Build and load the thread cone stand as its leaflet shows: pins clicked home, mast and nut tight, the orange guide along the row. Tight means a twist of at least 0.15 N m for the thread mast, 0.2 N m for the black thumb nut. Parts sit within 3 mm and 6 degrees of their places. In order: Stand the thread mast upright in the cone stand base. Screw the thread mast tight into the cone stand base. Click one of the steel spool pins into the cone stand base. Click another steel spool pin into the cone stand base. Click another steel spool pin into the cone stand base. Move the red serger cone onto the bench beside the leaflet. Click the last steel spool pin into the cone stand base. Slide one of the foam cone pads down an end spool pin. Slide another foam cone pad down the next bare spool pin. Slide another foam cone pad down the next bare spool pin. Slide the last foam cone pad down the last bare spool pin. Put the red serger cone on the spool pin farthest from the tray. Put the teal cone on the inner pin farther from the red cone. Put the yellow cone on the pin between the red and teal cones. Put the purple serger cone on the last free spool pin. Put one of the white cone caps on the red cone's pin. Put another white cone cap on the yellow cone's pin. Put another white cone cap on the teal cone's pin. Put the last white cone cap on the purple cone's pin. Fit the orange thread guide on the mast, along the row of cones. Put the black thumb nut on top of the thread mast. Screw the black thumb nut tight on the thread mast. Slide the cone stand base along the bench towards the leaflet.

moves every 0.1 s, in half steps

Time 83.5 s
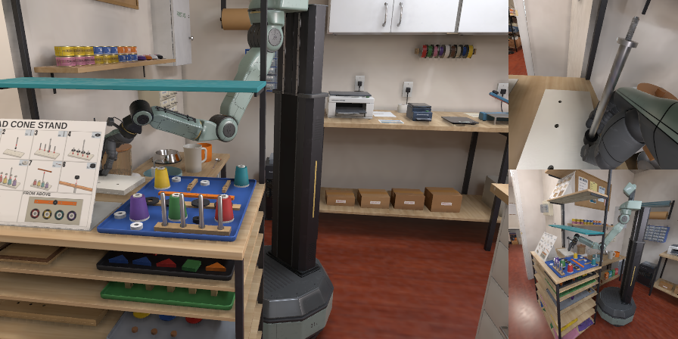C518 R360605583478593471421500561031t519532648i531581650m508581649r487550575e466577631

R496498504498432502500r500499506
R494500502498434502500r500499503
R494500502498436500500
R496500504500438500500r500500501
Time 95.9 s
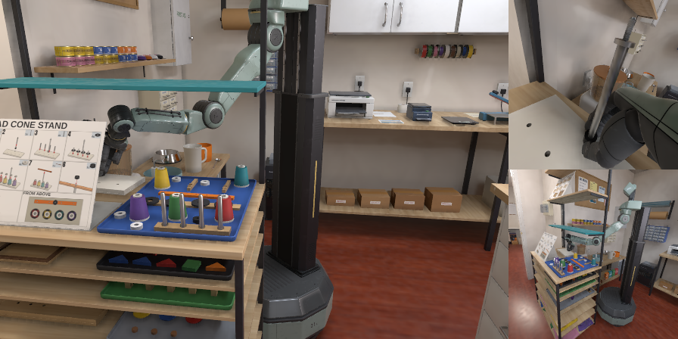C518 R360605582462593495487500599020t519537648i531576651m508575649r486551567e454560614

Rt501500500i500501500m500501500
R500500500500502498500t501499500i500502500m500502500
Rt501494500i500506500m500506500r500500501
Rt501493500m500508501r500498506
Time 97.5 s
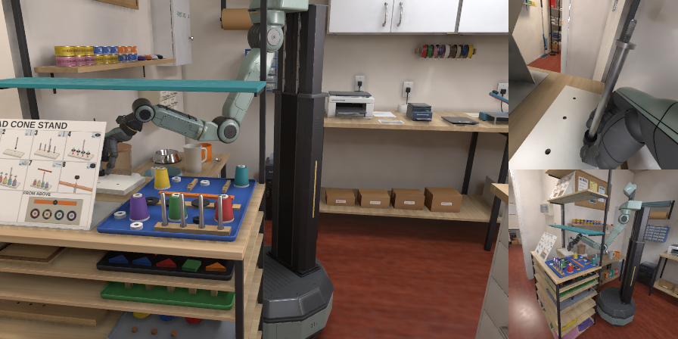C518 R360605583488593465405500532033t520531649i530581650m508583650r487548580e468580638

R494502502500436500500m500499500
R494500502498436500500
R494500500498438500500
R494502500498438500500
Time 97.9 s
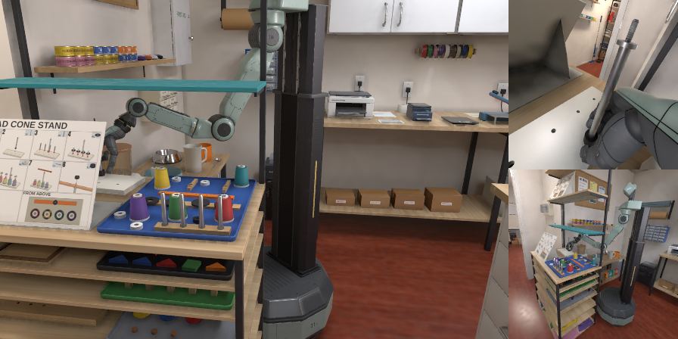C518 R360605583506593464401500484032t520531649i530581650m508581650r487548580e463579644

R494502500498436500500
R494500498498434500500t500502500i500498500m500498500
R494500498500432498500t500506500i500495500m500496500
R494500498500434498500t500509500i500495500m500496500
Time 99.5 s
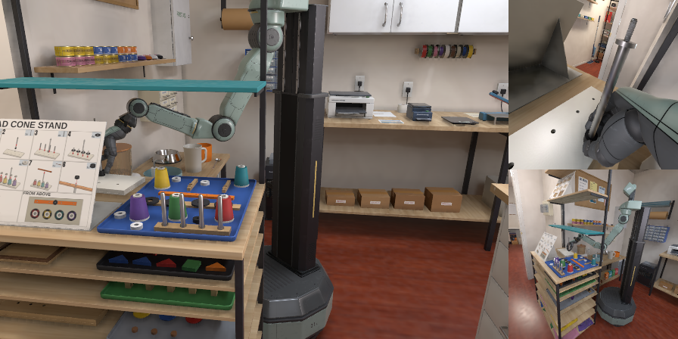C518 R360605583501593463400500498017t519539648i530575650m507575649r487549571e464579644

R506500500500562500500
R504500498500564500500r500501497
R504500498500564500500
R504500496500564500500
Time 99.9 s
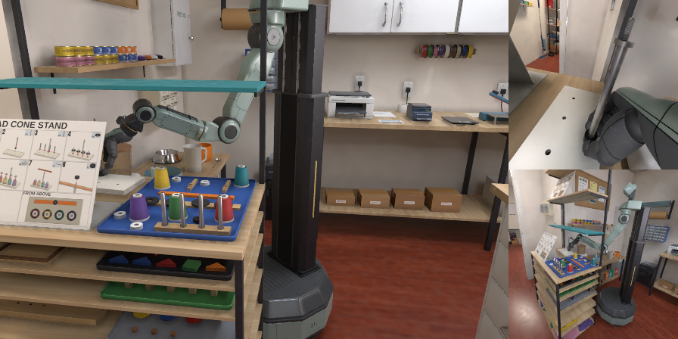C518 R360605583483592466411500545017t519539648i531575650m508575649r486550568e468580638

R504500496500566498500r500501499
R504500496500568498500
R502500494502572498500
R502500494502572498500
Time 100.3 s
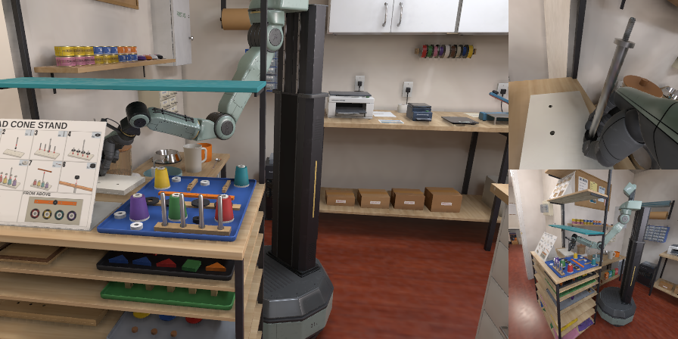C518 R360605583468593480447500585017t519539648i531575650m508574649r486551567e464573626

R502500494500566498500t502509498i499496499m500497499
R500500496500558498500t501500500i500500501m500499500
R500500496500552498500t500499500i500501500m500501500
R500500498500536498500
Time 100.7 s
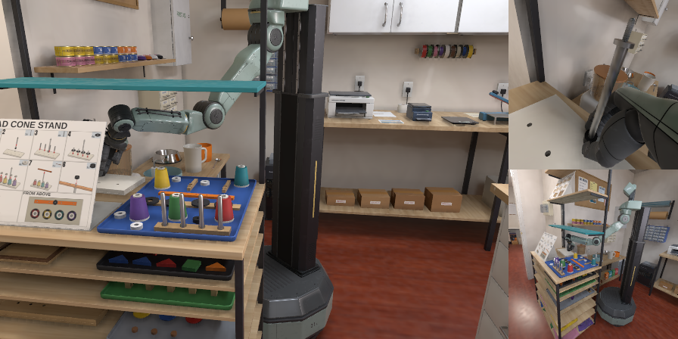C518 R360605582462592495487500599020t519537649i531576650m508576649r486551567e455560614

Rt501500500i500501500m500501500
R500500500500502500500t501500500i500502500m500502500
R500500500500500500500t501495500i500505500m500505500r500500501
Rt501494500i500504500m500506501r500498506
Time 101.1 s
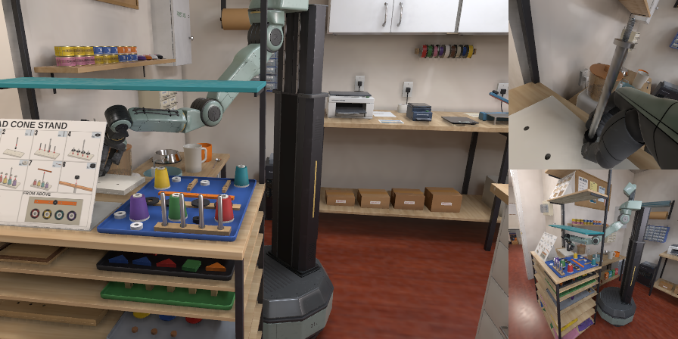C518 R360605582462593496490500599027t519534649i531580650m508579649r486551568e453557612

Rm500504501r500497508
R500500500500496500500t500499500m500501501r500498508
R500500502500478500500t500499500i500502500m500503501r500499506
R500502504500458500500r500500504
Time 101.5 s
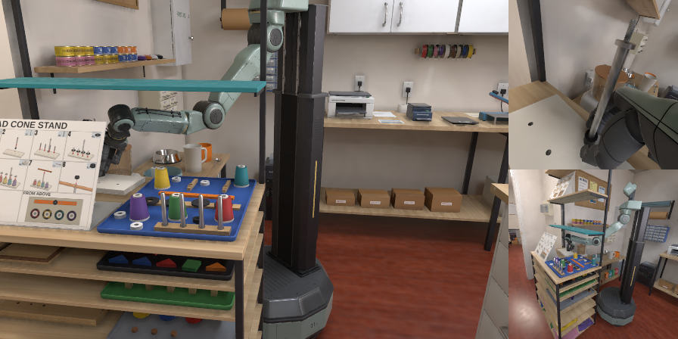C518 R360605582463593492478500598032t520531649i531582650m508581650r487548578e455560614

R501502508500448500500
R499502508500442500500m501503501r500500501
R498502506500438502500r500500501
R498502504500436502500
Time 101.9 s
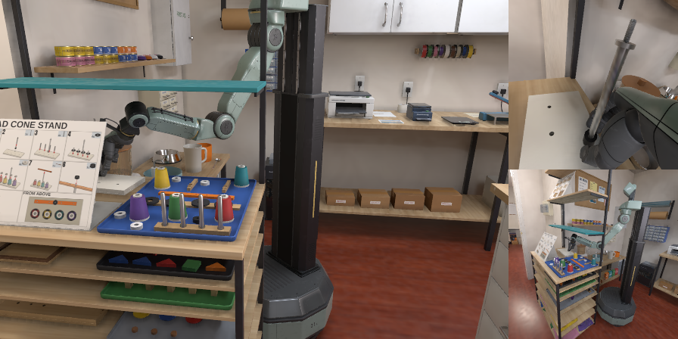C518 R360605583470593479443500582034t520530649i531583650m509583650r487548579e463573626

R496500504500438500500
R496502504498438500500
R496502504498438502500m499501500
R496502504498438502500m499500500
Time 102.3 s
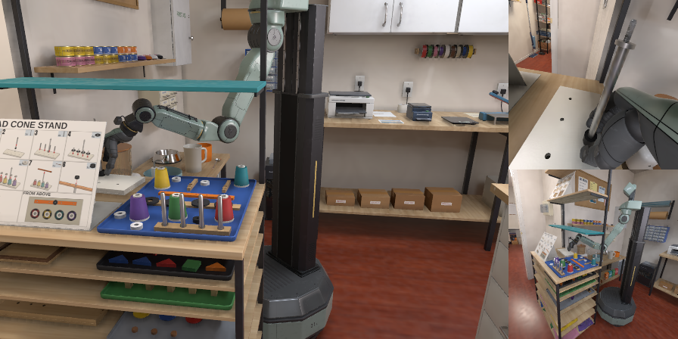C518 R360605583485593466409500541034t520530649i531583650m508584650r487548580e468579636

R494500502498438500500
R494500502498438500500
R494502500498438500500
R494502500498438500500
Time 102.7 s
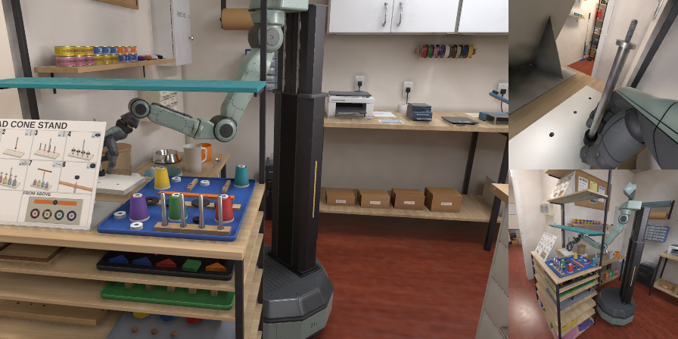C518 R360605583500593463400500501034t520530649i531583650m508583650r487548580e465580643

R494500500498438500500
R494500500500438500500
R494500500500454500500
R498500500498480500500
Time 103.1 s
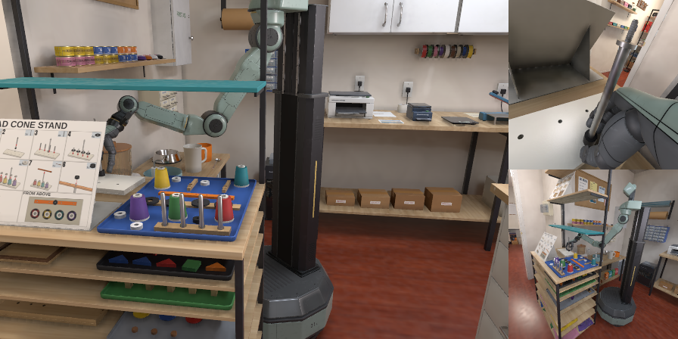C518 R360605584515593466409500459034t520530649i531583650m508583650r487548580e456575646

hold
Rm501500500
Rt500501500i500499500
R498502500500504498500t500504500i500496500m500496500
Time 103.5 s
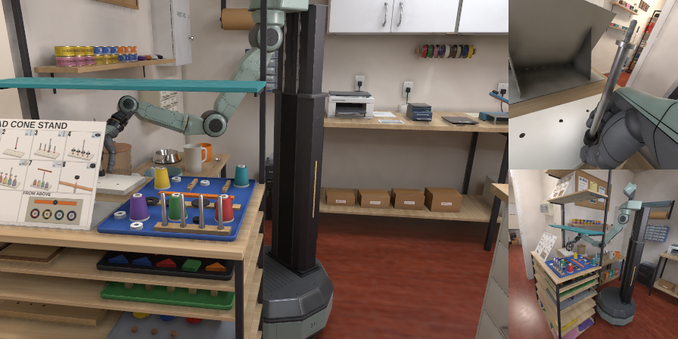C518 R360605584516593466409500458033t520530649i531582650m509583650r487548580e456575646

R500500500500512498500t500505500i500494500m500495500
R502500500500518500500t500505500i500494500m499495500
R504502500500518500500t500505500i500494500m500495500
R502502500500518500500t500504500i500499500m500495500
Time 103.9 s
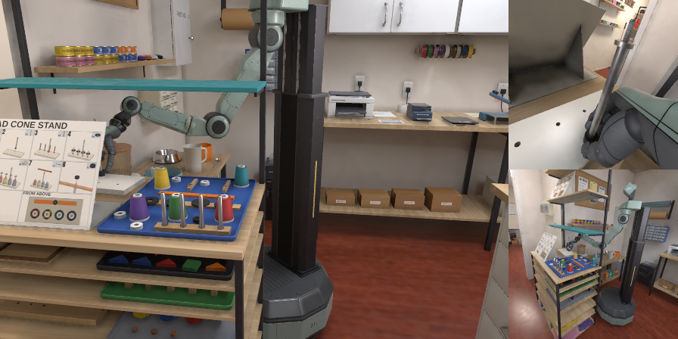C518 R360605584511593464405500470021t520537649i531576651m508577650r487548580e458576646

R502502500500518500500t500504500m500495500
R502500500500512500500t500501499i499497499m500500499
Rt501513496i499490498m499494498r500500498
Rt503524492i498485496m499489495r500500496
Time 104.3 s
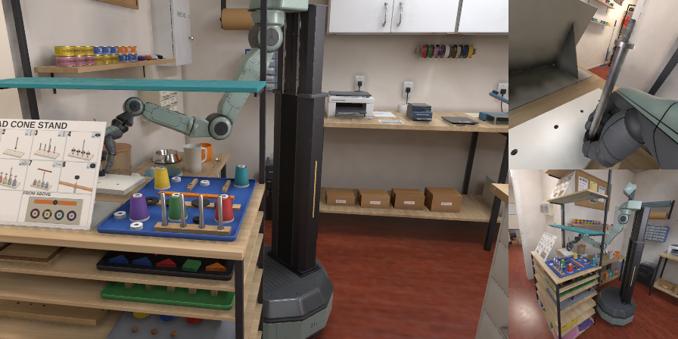C518 R360605583509593463403500477017t519538648i531575650m508575650r487548578e461578645

Rt503522493
Rt504522493r500500496
R502500500500510500500m500489496r500500497
R502500502500524500500r500500497
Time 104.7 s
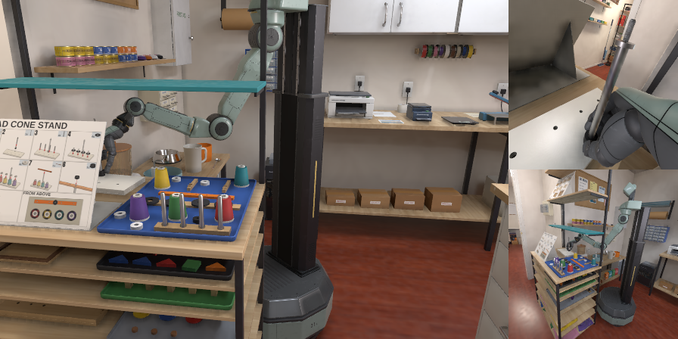C518 R360605584507592462402500482017t519539648i531574650m508575650r487548574e461578645

R504500500500532500500r500501497
R504500500500534500500t504525491i497485495m499488495r500501497
R504500500500536500500t504524492i498486495m499489495r500501497
R504500500502536500500t504527490i497485494m499487494r500501497
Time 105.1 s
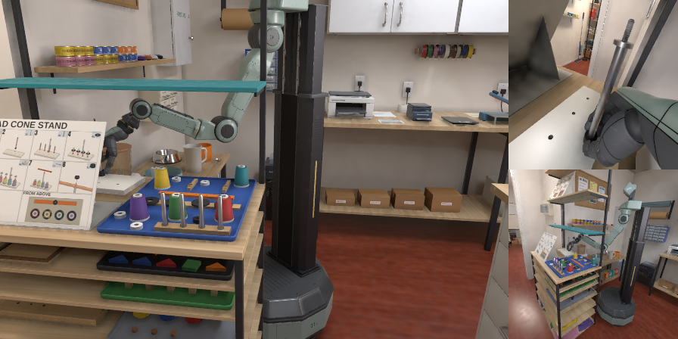C518 R360605583497592462400499506016t519539648i531574650m508574650r487550570e466580643

R504500500502534500500t504522492i498487495m499490495
R504500498500534500500t504524492i497486496m499489495r500501498
R504500500500534498500t504522493i498487496r500502499
R502500500500534498500
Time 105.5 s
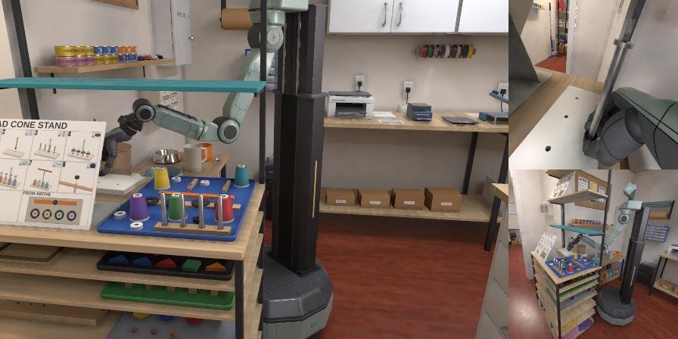C518 R360605583486593465406500535016t519539648i532575651m508574649r486552567e468580639

R502500498500534500500
R502500498500534500500m500490496
R502500498500524500500
hold
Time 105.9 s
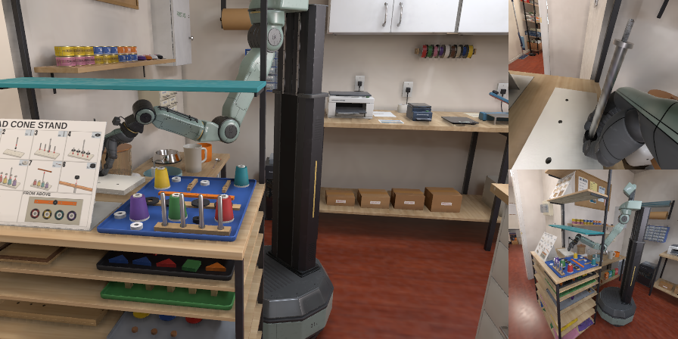C518 R360605583479592468416499554016t519539648i532574650m508574650r486552567e468579635

R500500500500502498500t505525491i497485495m499488495
Rt506528489i497484494m499487494
Rt506531487i496482493m499485493
R500500500500510500500
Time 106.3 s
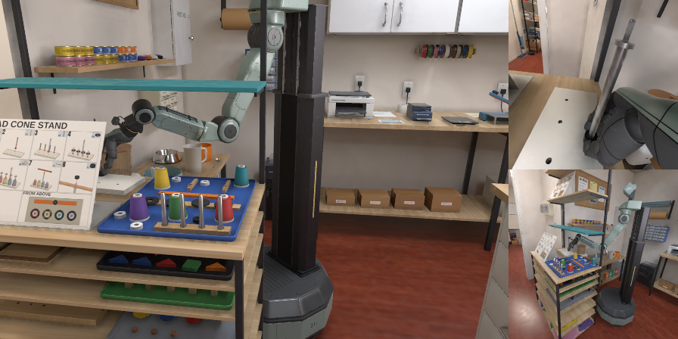C518 R360605583480593468416500554016t518540648i532574650m508574650r486552567e468579635

R502500500500524500500t507531488
R502500498500532500500
R502500498500534500500
R502500498500536500500
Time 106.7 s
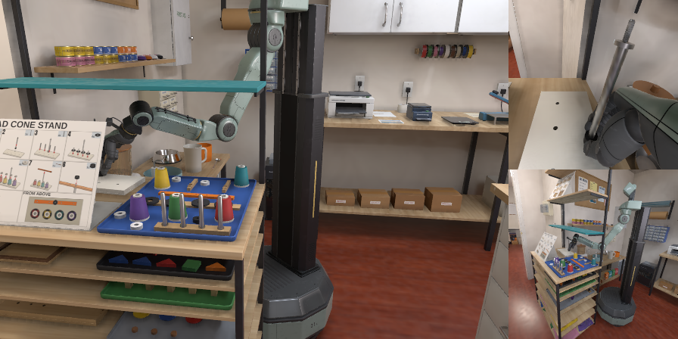C518 R360605583472592474432500573016t517540648i531574650m508575650r486552567e466576630

R502500498500536498500
R502500498500536498500
R502502498500536500500
R502502500500528500500t511531488m499484493
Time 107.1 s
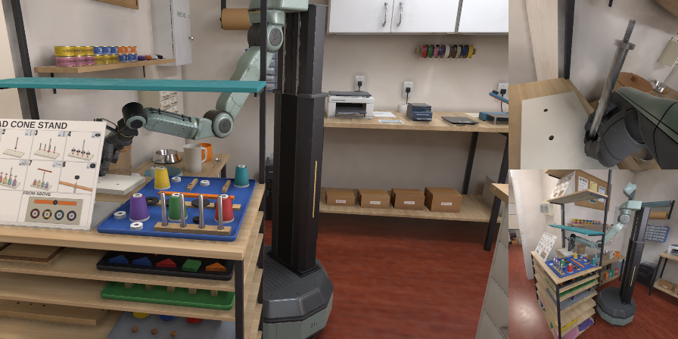C518 R360605582466592482454500589015t515540648i531573650m508576650r486552567e462571623

R500500502500490500500
hold
hold
R500500500500502500500
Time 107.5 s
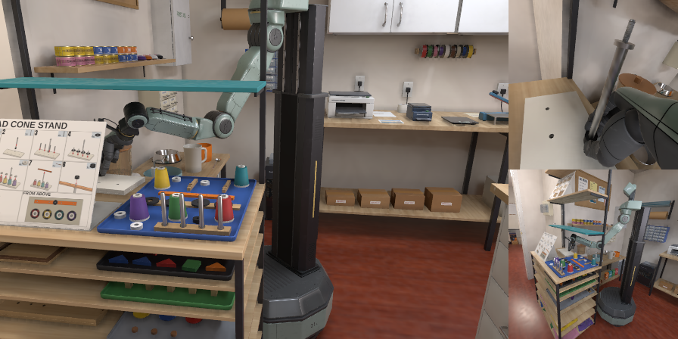C518 R360605583468592480447500585016t517540648i531574650m508575650r486552567e463572624

hold
R500500500500504500500
R500500500500518500500t512531488
R502500500500530500500
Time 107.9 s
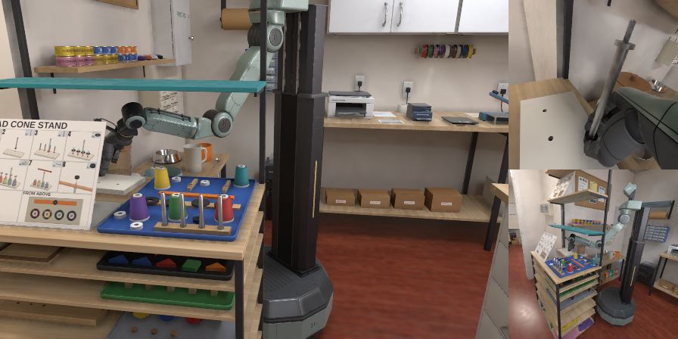C518 R360605582466593483455500589016t517540648i531573650m508575650r486552567e462570622

R502500498502534500500
R502500498502534498500
R502500500500534498500
R502500500500530500500
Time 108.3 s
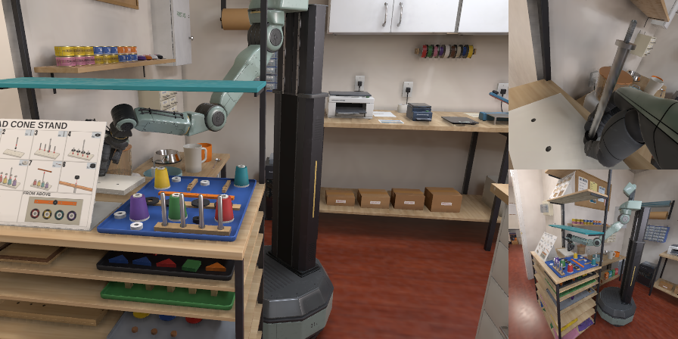C518 R360605582464593492478500598015t516540648i531573650m508575650r486552567e456563616

R500500500500518500500t514531487m499484492
hold
hold
hold
R500498500500500500500
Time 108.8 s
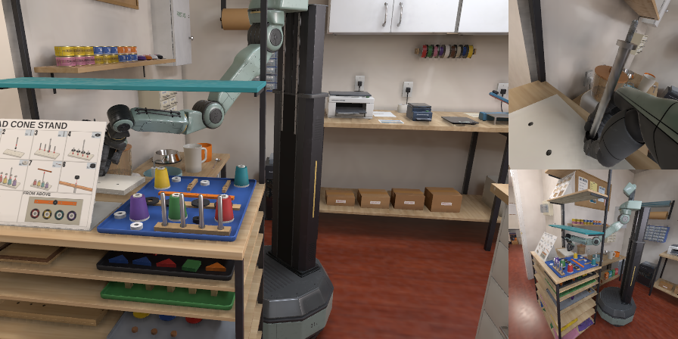C518 R360605582463593494483500599014t517541648i531573650m507575649r486552567e454560613

hold
Rt513530488
hold
Rt510523492i497487495m500487495
Rt503508498i499496499m500496499
Rt499500500i500501500m500501500
Rt500499500
Ri500501500m500501500
Rt501500500m500501500
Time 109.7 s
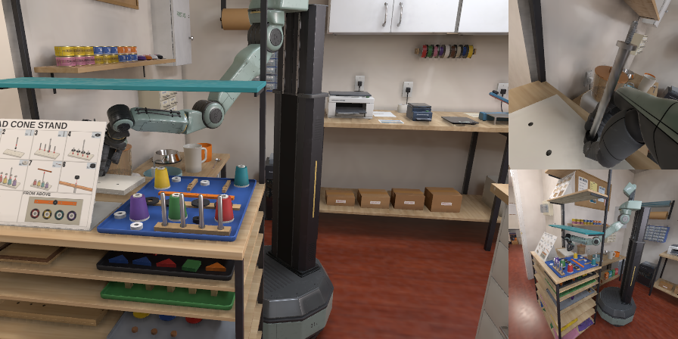C518 R360605582463593494483500599019t517538648i532575650m506577650r486552567e454560613

Rt501498500i500503500m500503500
Rt501493500i499508500m500507500r500498503
Rt502491500i499509499m501508500r500497507
Rt501494500i499505499m501505500r500497508
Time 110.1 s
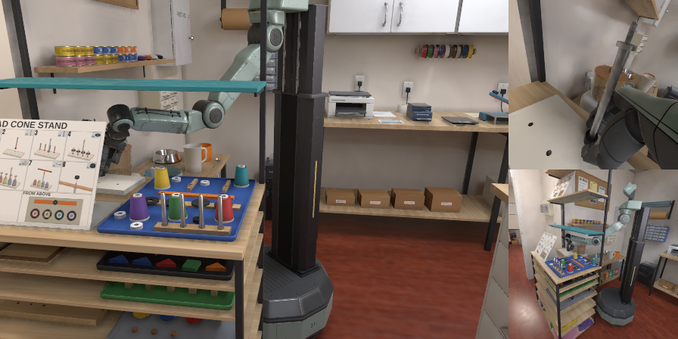C518 R360604582463593494483500599034t519531648i531583650m507584650r487549572e454560613

Ri500501500m501500500r500499507
Rm501498500r500500505
Rt501500500r500500503
hold
Rr500500501
hold
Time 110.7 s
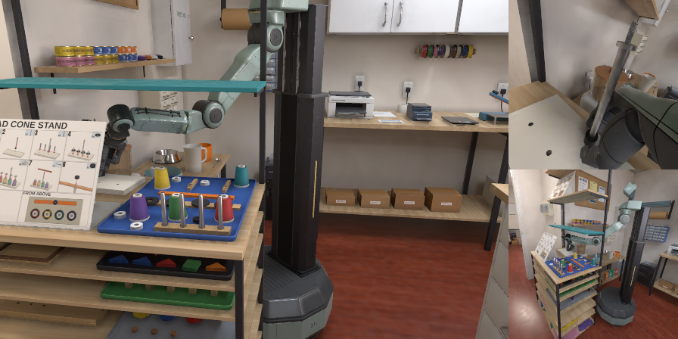C518 R360604582463593494483500599034t520530648i531583650m508583650r487549579e454560613

hold
Rt500502500i500496500m500497500
Rt500504500i500495500m500495500
Ri500495500
Rt500503500i500495500m500495500
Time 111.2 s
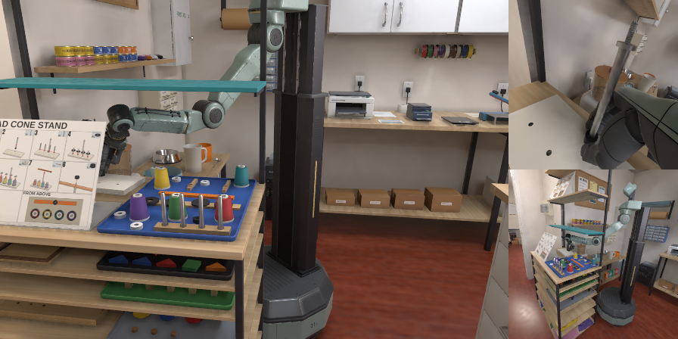C518 R360605582463593494483500599026t520533648i531578650m508579650r487549579e454560613

Rt500503500i500495500m500495500
Ri500495500m500501500
Rt500503501i500499500m500501500
Rt500503501
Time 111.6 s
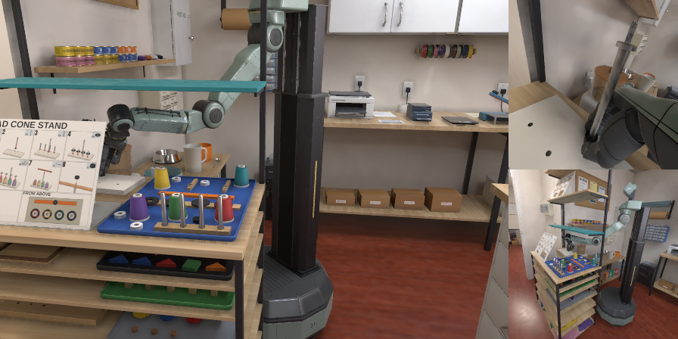C518 R360604582463593494483500599021t520536649i531575650m508578650r487549579e454560613

Rt500504500
Rt500506500
Rt500506500
Rt501511497i499492498m500494498r500500499
Rt502523491i498486495m499488495r500500496
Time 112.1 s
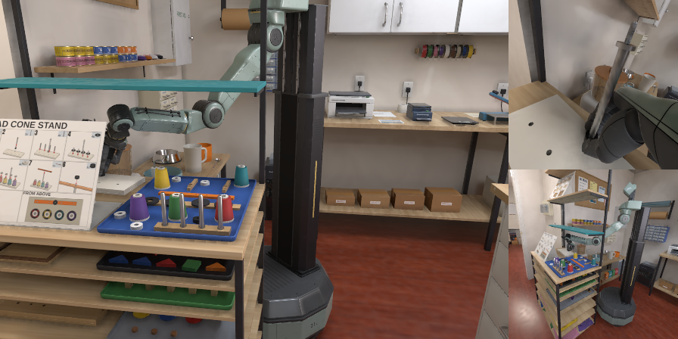C518 R360604582463593494483500599017t520540649i531575650m508578650r487549579e454560613

R500502502t503532486i497482494m499483493
Ri497483494r500500496
Ri497483494r500500497
Rr500500497
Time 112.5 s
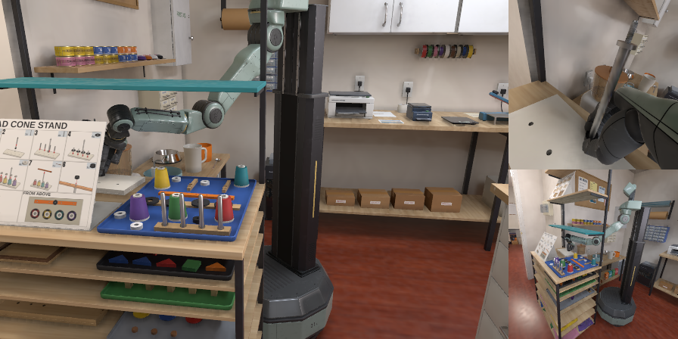C518 R360605582463593494483500599014t520541649i531573650m508576649r487549574e454560613

Rr500501497
hold
R502500506500498500500r500501497
R505500512500492500500
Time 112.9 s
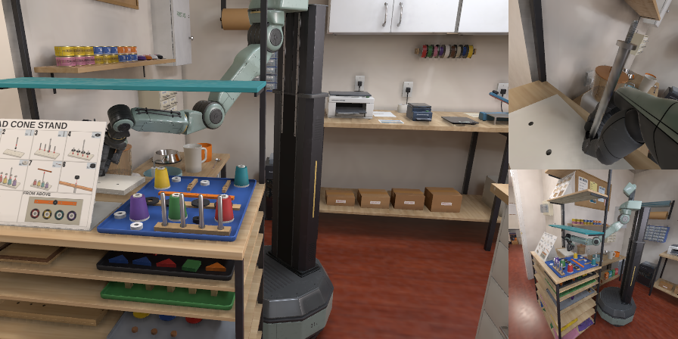C518 R360605582463593493481500598014t521540649i531573650m508575649r487550570e454560614

R508500519500486500500r500501497
R512500529500482500500
R515500535500482500500t501534486m500490496r500501498
R515500535500484500500m500489495
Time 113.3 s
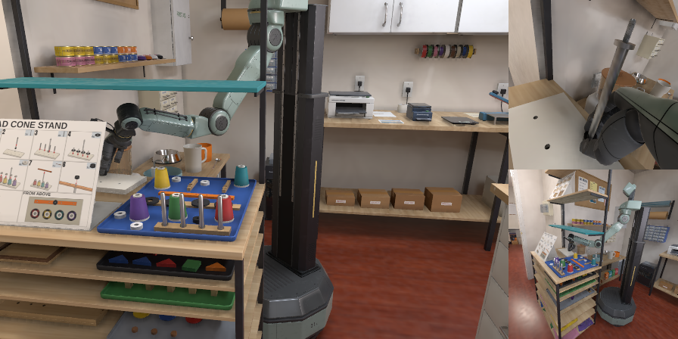C518 R361605585464593488469500595015t524538649i531572650m508572648r486551568e459567620

R513500533500488500500
R511500533502494500500
R511500535502498500500
R513500537
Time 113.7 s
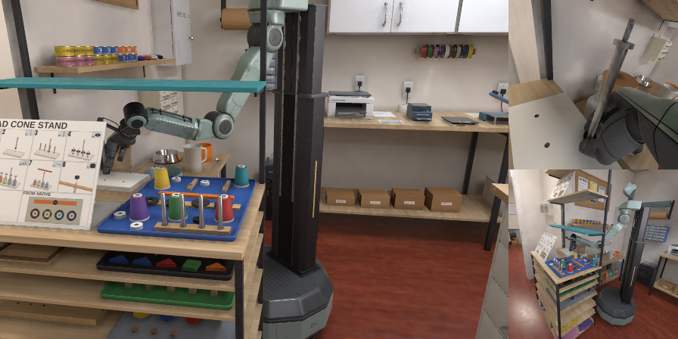C518 R363605590465593486463500593015t525538650i531571650m508571648r486551567e463572624

R515500539
R513500537
R513500537
R513500535
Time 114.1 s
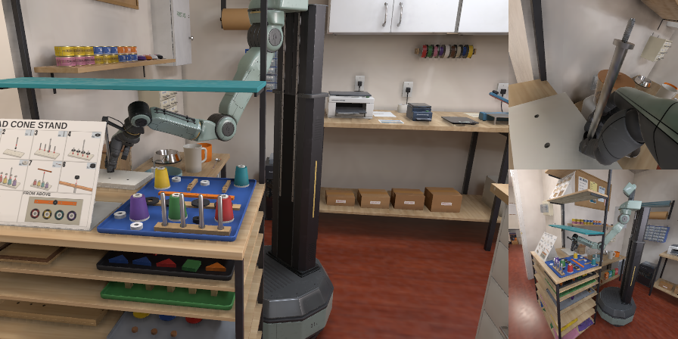C518 R365605595465593486463500593015t525538650i531571650m508571648r486551567e465575628

R513500537
R513500537
R511500535
R510498529
